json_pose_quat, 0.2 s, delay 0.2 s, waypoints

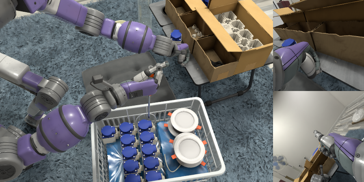R 545 253 578, -9 100 0, 100 9 0, 0, tips 66 95 79, 22 43 69, 5 43 69, -12 40 67. L 574 559 269, 38 1 -93, 3 -100 0, 0, tips 17 -38 106, 19 -50 107, 6 -44 70, -10 -41 63. Camera 751 -225 1166, -29 50 -82, 89 44 -4
{"right": {"position": [0.545, 0.253, 0.578], "rotation": [0.522, -0.478, -0.520, -0.478], "gripper": 0.000, "thumb": [0.066, 0.095, 0.079], "index": [0.022, 0.043, 0.069], "middle": [0.005, 0.043, 0.069], "ring": [-0.012, 0.040, 0.067]}, "left": {"position": [0.574, 0.559, 0.269], "rotation": [0.003, -0.981, -0.016, -0.191], "gripper": 0.000, "thumb": [0.017, -0.038, 0.106], "index": [0.019, -0.050, 0.107], "middle": [0.006, -0.044, 0.070], "ring": [-0.010, -0.041, 0.063]}}

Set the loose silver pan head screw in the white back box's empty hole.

{"right": {"position": [0.544, 0.253, 0.578], "rotation": [0.520, -0.480, -0.520, -0.479], "thumb": [0.064, 0.096, 0.079], "index": [0.023, 0.044, 0.066], "middle": [0.006, 0.045, 0.064], "ring": [-0.012, 0.041, 0.065]}, "left": {"position": [0.572, 0.561, 0.269], "rotation": [0.002, -0.981, -0.019, -0.191], "thumb": [0.017, -0.039, 0.106], "index": [0.019, -0.049, 0.107], "middle": [0.006, -0.044, 0.071], "ring": [-0.010, -0.040, 0.063]}}
